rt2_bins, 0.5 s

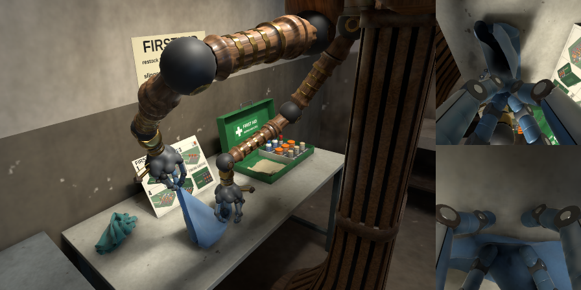R 429 188 819, -4 -3 -100, 31 95 -4, 55, tips 0 -37 179, 37 0 179, 0 37 178, -36 0 178. L 490 451 1109, 1 -38 -93, 78 58 -23, 0, tips 0 9 180, 11 2 181, 0 -10 179, -10 -1 178. Base. Camera -231 1122 1678, 56 -73 -40, -81 -59 -5

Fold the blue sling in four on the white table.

0 130 129 128 128 128 128 201 128 135 128 121 128 128 129 122 128 134 128 128 128 128 128 128 128 128 255 128 128 128 128 128 128 128 128 128 128 128 128 128 128 128
